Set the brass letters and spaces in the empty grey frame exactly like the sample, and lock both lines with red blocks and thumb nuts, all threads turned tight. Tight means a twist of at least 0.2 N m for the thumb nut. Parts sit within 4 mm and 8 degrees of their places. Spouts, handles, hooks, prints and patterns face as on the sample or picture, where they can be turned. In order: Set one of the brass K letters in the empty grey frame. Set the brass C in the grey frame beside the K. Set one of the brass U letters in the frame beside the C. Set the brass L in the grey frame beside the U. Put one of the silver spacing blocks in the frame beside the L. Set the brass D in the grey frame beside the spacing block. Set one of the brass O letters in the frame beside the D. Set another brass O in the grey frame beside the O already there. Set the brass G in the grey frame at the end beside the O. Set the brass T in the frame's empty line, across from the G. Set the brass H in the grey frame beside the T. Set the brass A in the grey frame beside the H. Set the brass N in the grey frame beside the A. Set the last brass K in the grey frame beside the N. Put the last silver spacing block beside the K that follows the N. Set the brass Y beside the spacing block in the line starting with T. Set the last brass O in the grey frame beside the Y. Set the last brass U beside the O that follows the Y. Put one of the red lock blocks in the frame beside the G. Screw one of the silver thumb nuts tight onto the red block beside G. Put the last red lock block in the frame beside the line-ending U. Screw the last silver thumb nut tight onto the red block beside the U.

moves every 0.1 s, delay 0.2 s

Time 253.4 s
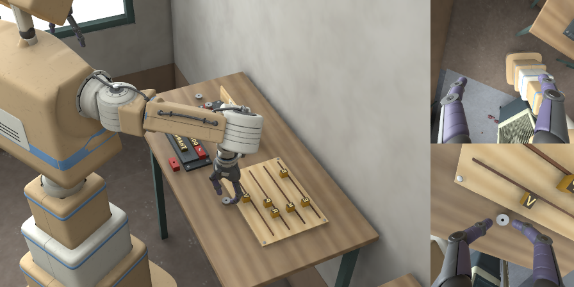C543 R507806519500600500575499434034t500474646i500525646e513703477 L372742643500600500581500442126t500575646i500426647e320659636

R499502499
R499500499
hold
hold
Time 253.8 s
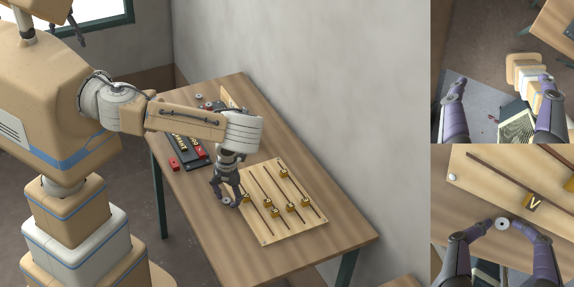C543 R507808519500600500575499434034t500474646i500525646e513704478 L372742643500600500581500442126t500575646i500426647e320659636

Rt500504500i500495500
hold
Rt500504500
Rt500504500i500495500
Rt500502500i500496499
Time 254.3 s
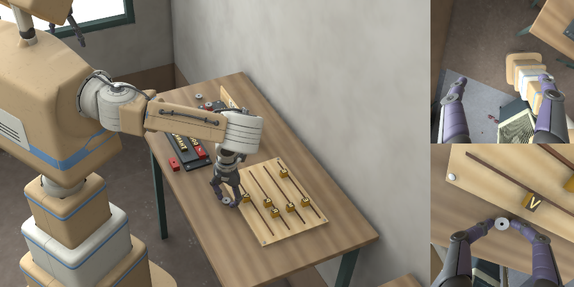C543 R507808519500600500575500434026t500478646i500521646e513704478 L372742643500600500581500442126t500575646i500426647e320659636

Rt500510496i500484494
Rt500518492i500473487
Rt500521491i500471486
R499494500500499500500
